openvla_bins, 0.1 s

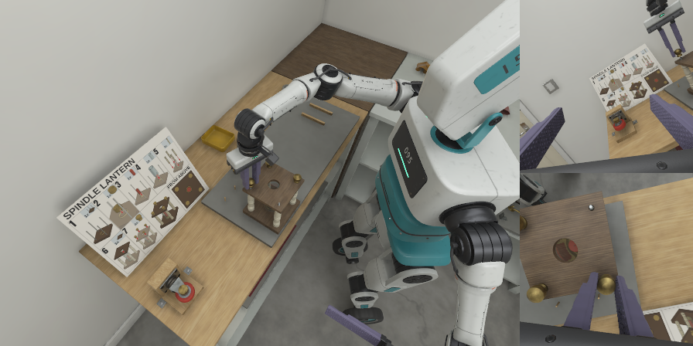R -29 28 953, -1 58 81, -81 47 -35, 26. L 124 338 618, -83 -42 37, 53 -37 76, 128. Base. Camera 1012, 2 -58 -82

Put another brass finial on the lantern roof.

127 130 130 128 128 128 27 128 128 128 128 128 128 255 128 128 128
